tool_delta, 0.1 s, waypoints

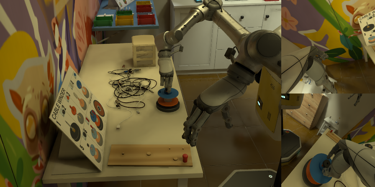R 112 728 1298, 0 100 0, -1 0 -100, 21, tips 14 25 134, 16 77 136, 7 47 80, -10 43 71. L 155 470 617, -1 100 0, 90 0 43, 104, tips 9 10 133, 25 -112 135, 6 -113 135, -11 -113 131. Base. Camera 838, -2 50 86, 100 3 0

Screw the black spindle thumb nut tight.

R501500501500501433501t500499500i500500500m500500499r500500499 L499500500500500500500 B500500500
